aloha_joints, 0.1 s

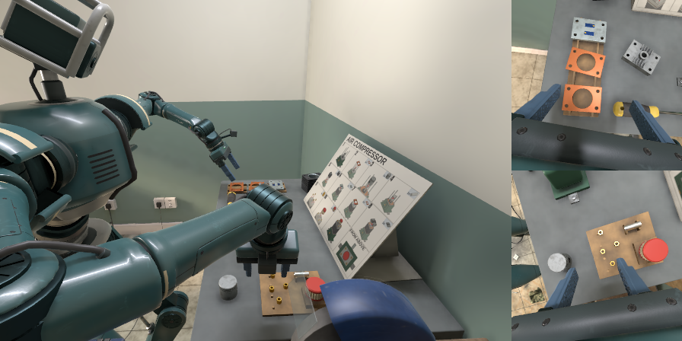R joints 91 52 -98 101 -77 66 -41, 472 -178 97, 2 36 -93, 100 -8 -1, 63. L joints 51 97 -67 132 -117 50 38, 392 375 95, 52 -4 -85, -13 -99 -3, 110. Torso joints 395. Base. Camera 432 -598 497, 4 92 -38, 100 -5 -1
[0.895, 1.700, -1.164, 2.298, -2.049, 0.872, 0.666, 1.00, 1.590, 0.914, -1.718, 1.758, -1.339, 1.154, -0.708, 0.57, 0.395, 0.000, 0.000, 0.000]

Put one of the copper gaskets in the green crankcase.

[1.171, 1.736, -1.485, 2.300, -2.094, 0.871, 0.701, 1.00, 1.586, 0.913, -1.720, 1.757, -1.342, 1.150, -0.709, 0.57, 0.398, 0.000, 0.000, 0.000]
